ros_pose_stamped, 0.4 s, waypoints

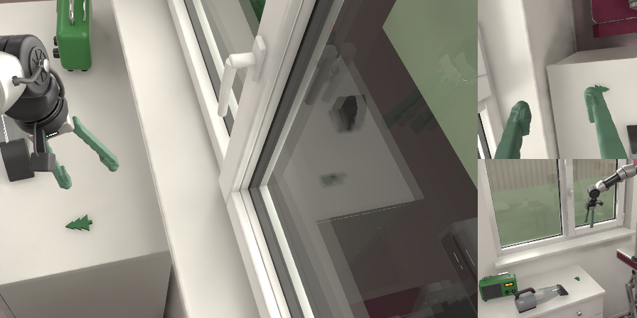R 304 336 439, 27 0 -96, -96 -8 -27, 62. Camera 297 -119 1174, 29 49 -83, 95 -28 16
pose: {position: {x: 0.3043, y: 0.3364, z: 0.4389}, orientation: {x: -0.728, y: 0.672, z: -0.103, w: 0.093}}
gripper: {position: 0.0620}

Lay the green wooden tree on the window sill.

pose: {position: {x: 0.3050, y: 0.3787, z: 0.3440}, orientation: {x: -0.868, y: 0.462, z: -0.160, w: 0.086}}
